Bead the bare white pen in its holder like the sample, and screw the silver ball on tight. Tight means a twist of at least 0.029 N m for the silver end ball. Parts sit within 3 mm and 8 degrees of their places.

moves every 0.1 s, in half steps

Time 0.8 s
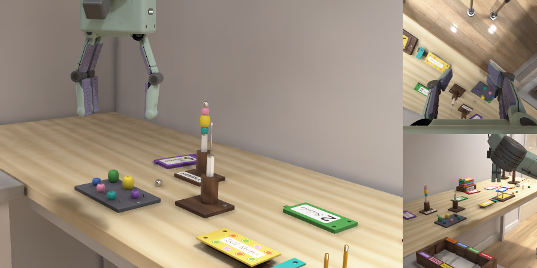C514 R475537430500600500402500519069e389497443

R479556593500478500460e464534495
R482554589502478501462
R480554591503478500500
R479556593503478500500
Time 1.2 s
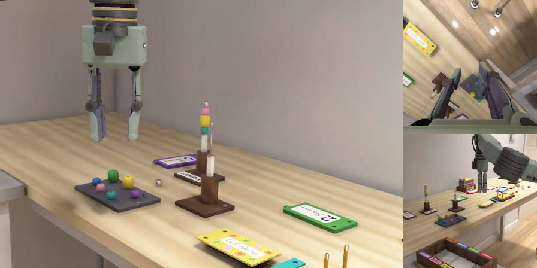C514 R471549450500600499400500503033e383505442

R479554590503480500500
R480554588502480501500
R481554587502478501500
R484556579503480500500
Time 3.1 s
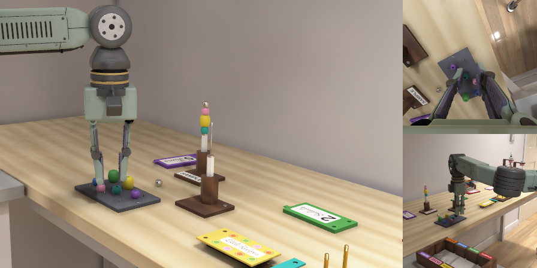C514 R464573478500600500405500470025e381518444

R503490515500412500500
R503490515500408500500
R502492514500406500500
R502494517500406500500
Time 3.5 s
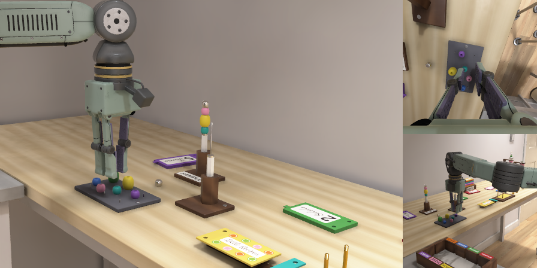C514 R465571481500600500438500422024e383514444

R502498517500408500500
R503502515500406500500
R503508510500406500500
R501512508500406500500
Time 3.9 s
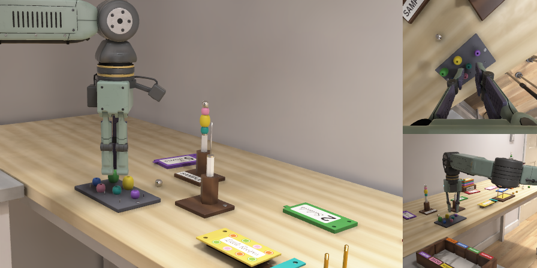C514 R466572484500600499511499401024e385511445

R499514504500422500500
R499514502500440500500
R500508500502464501500
hold
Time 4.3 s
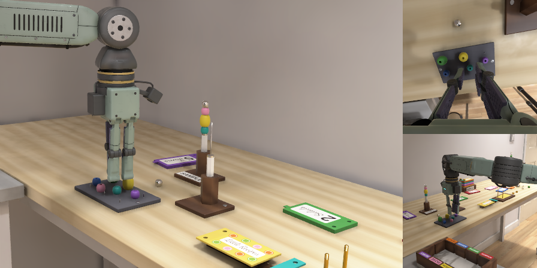C514 R466574485500600500553500415024e385510445

hold
hold
hold
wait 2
R500514500
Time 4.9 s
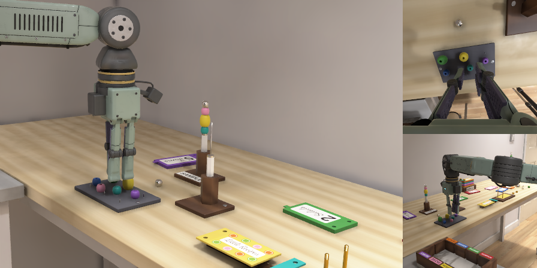C514 R466574485500600500554500416024e385510445

R500526500
R500530500
R500524500e496522502
R500518500e494520501
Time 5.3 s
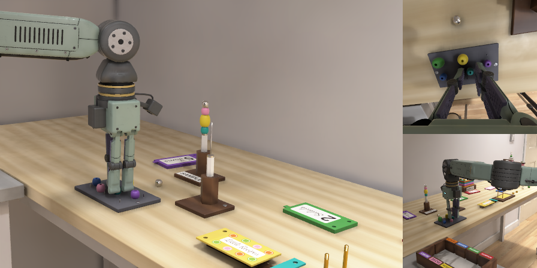C514 R466580485500600500554500416024e385514445

R500514500e497510500
Re500500500
hold
hold
R500500500500500500487
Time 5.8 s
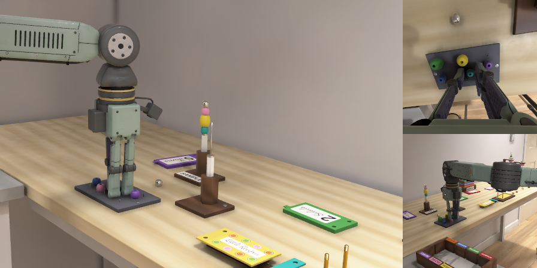C514 R466581485500600500554500416024e385515445

hold
hold
hold
hold
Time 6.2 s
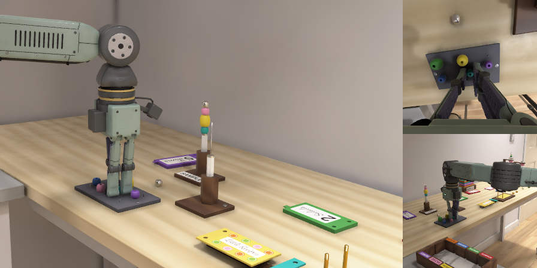C514 R466581485500600500554500416014e385515445

hold
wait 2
R500484500
R500466500
R506442499
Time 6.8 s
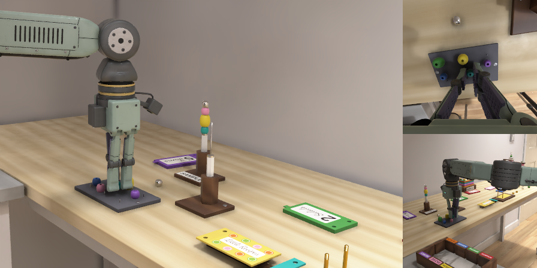C514 R466578485499600500554500416013e385513445

R514424498
R531412496
R549412492
R568420487
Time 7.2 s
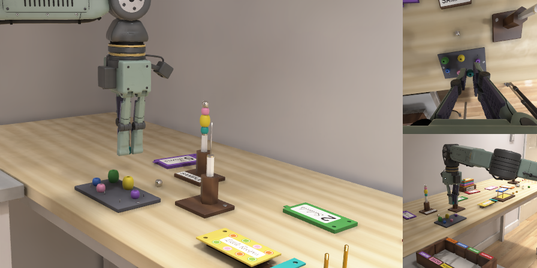C514 R470562484500600500554500416013e391504446

R581430487
R587440486
R589444483
R582456485
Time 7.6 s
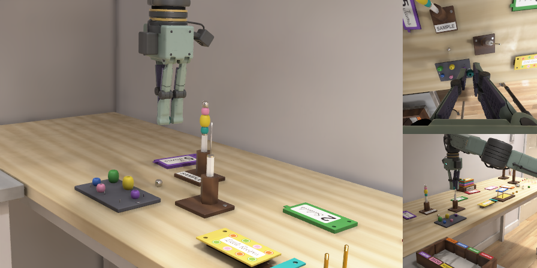C514 R490546481499600500554500416013e407497449

R573472488
R561486489
R549494492
R534496496
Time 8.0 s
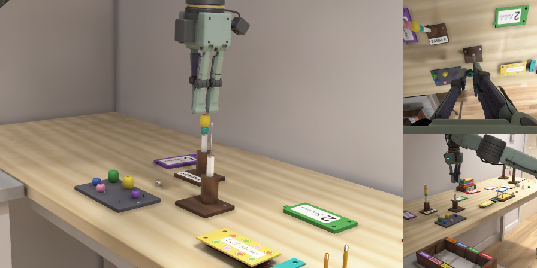C514 R503542479499600500554500416013e420495450

R522500497
hold
R503500500500500497500
hold
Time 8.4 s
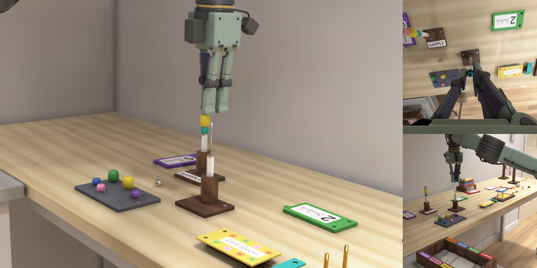C514 R506542478500600500554500416013e422495450

hold
hold
hold
hold
R501510498
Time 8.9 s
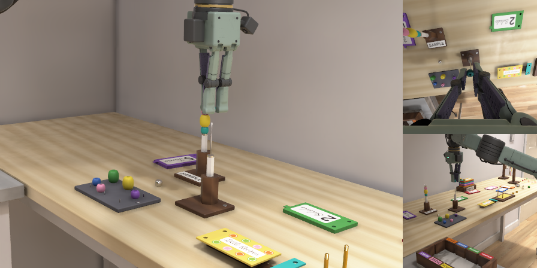C514 R506542478501600500554500416013e422495450

R504520498
R503520500
R502514501
R500512500
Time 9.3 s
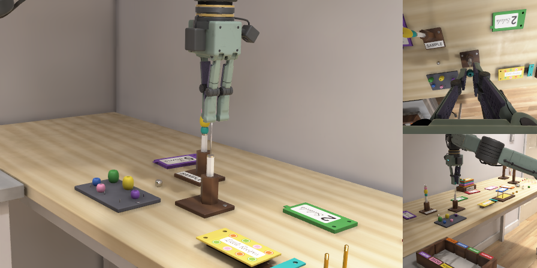C514 R507546478500600500554500416013e422497451

R500512500
R500520500
R500530500
R500540500
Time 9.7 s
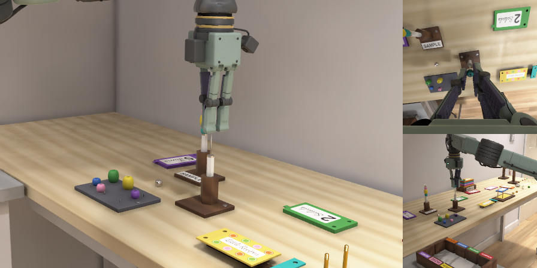C514 R507551478500600500554500416013e421499451

R500544500
R500540500
R500532500
R500522500
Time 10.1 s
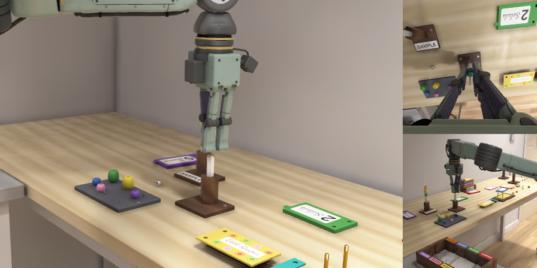C514 R507559478500600500554500416013e420502452

R499514502500500500509
hold
R500502500
hold
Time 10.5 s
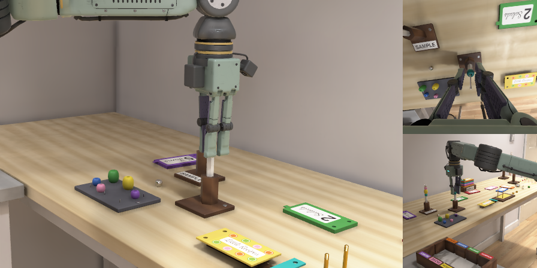C514 R507560478500600500554500416023e420503453

hold
hold
R500480500500500500509
R500458500
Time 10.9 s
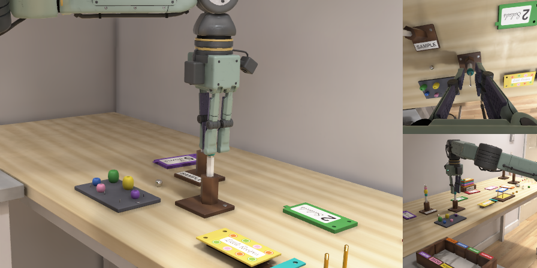C514 R507557478500600500554500416024e420503452

R500434500
R497418500
R482422507
R462444513
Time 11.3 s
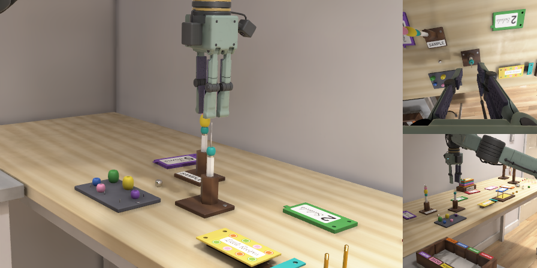C514 R505542479501600500554500416032e421496450

R442498523
R428544528
R421570530
R418572530
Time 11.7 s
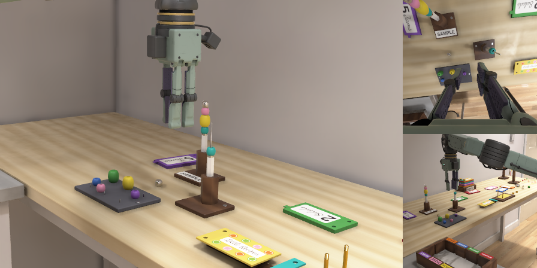C514 R491549484501600500554500416032e408499450

R422568529
R425568528
R437562522
R450558519
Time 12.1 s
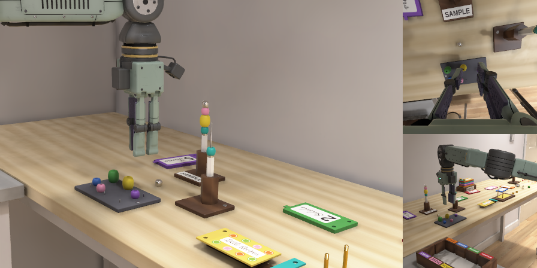C514 R474565490501600500554499416032e395506448

R463550515
R475544509
R488532503
R496520502
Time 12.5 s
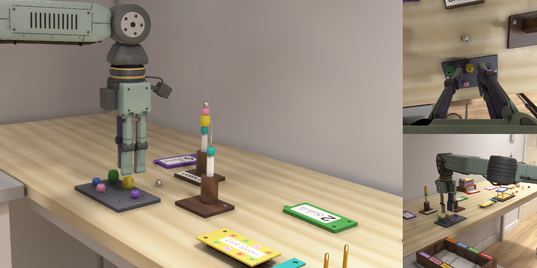C514 R470573492501600500554499416032e391511447

R499510502
hold
hold
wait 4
R501510498
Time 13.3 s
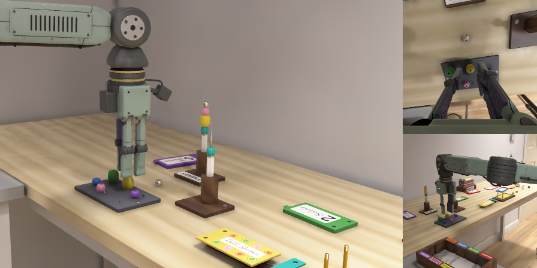C514 R470574492500600500554500416032e391511448

R501522498
R500526500
R500524500
R500516500
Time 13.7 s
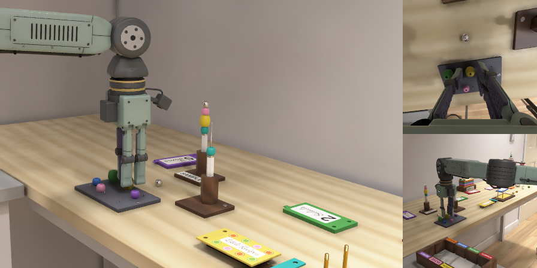C514 R470579492500600500554499416032e391513448

R500510500
hold
R500502500
R500500500502500501484
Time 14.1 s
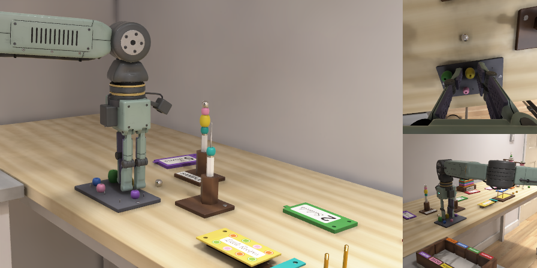C514 R470580492500600500554500416032e391514448

hold
R500500500500500500500
hold
hold
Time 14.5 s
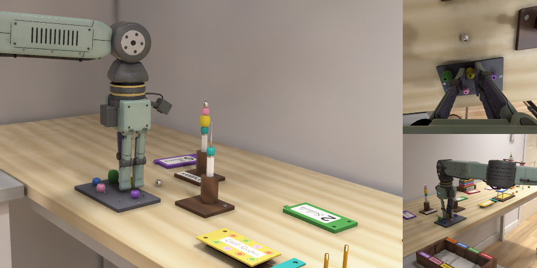C514 R470580492500600500554500416019e391514448

hold
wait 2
R500486500
R503468500
R511448496
